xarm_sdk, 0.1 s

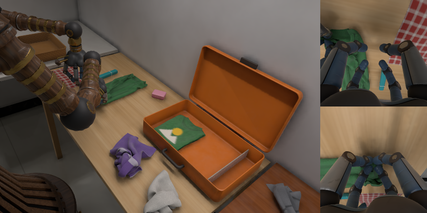R 515 72 25, 0 12 -99, -72 69 9, 8, tips 0 -14 174, 12 -2 173, -1 13 173, -14 -1 173. L 518 235 90, 0 0 -100, -83 56 0, 49, tips 0 35 179, 35 0 179, 0 -35 179, -35 0 179. Base. Camera 101 -931 850, 52 59 -61, 79 -61 8
right.set_servo_cartesian([515.3, 71.9, 24.9, 175.0, 5.1, -134.4])
right.set_gripper_position(33)
right.move_thumb(0.0, -14.2, 174.0)
right.move_index(12.3, -1.7, 173.1)
right.move_middle(-0.6, 12.9, 173.1)
right.move_ring(-13.8, -1.1, 172.9)
left.set_servo_cartesian([517.9, 235.3, 90.4, 179.9, 0.2, -124.3])
left.set_gripper_position(215)
left.move_thumb(0.0, 34.5, 179.0)
left.move_index(34.9, 0.1, 179.0)
left.move_middle(0.3, -34.5, 179.2)
left.move_ring(-34.7, 0.1, 178.7)
base.move(0.0, 0.0, 0.0)

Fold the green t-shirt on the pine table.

right.set_servo_cartesian([514.3, 71.1, 31.4, 169.2, 10.1, -135.2])
right.set_gripper_position(0)
right.move_thumb(0.0, -1.5, 166.0)
right.move_index(-8.3, -0.5, 159.2)
right.move_middle(0.4, -7.0, 159.8)
right.move_ring(6.1, -0.1, 160.6)
left.set_servo_cartesian([515.8, 218.8, 83.1, 179.9, 0.2, -124.1])
left.set_gripper_position(216)
left.move_thumb(0.0, 35.2, 179.0)
left.move_index(35.0, 0.1, 178.9)
left.move_middle(0.3, -34.7, 179.2)
left.move_ring(-34.8, 0.1, 178.7)
base.move(-0.2, 0.0, 0.0)
